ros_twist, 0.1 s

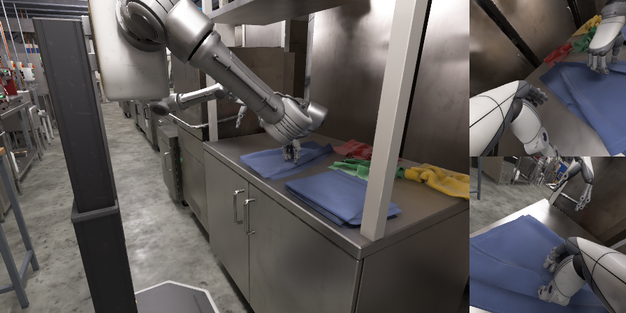R 639 -11 898, 0 0 -100, 4 100 0, 35, tips 14 25 134, 25 76 135, 7 76 135, -11 77 132. L 583 251 1002, 0 1 -100, -98 18 0, 104, tips 9 10 133, 25 -112 135, 6 -112 135, -11 -113 131. Base. Camera -52 -858 1280, 42 85 -32, 89 -45 -2

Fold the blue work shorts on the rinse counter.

right_twist: {linear: {x: 0.000, y: -0.009, z: 0.001}, angular: {x: 0.00, y: 0.00, z: 0.00}}
right_gripper: {position: 0.035}
right_thumb: {thumb_x: 0.000, thumb_y: 0.000, thumb_z: 0.000}
right_index: {index_x: 0.000, index_y: 0.000, index_z: 0.000}
right_middle: {middle_x: 0.000, middle_y: 0.000, middle_z: 0.000}
right_ring: {ring_x: 0.000, ring_y: 0.000, ring_z: 0.000}
left_twist: {linear: {x: 0.000, y: 0.000, z: 0.000}, angular: {x: 0.00, y: 0.00, z: 0.00}}
left_gripper: {position: 0.104}
left_thumb: {thumb_x: 0.000, thumb_y: 0.000, thumb_z: 0.000}
left_index: {index_x: 0.000, index_y: 0.000, index_z: 0.000}
left_middle: {middle_x: 0.000, middle_y: 0.000, middle_z: 0.000}
left_ring: {ring_x: 0.000, ring_y: 0.000, ring_z: 0.000}
cmd_vel: {linear: {x: 0.000, y: 0.000}, angular: {z: 0.00}}
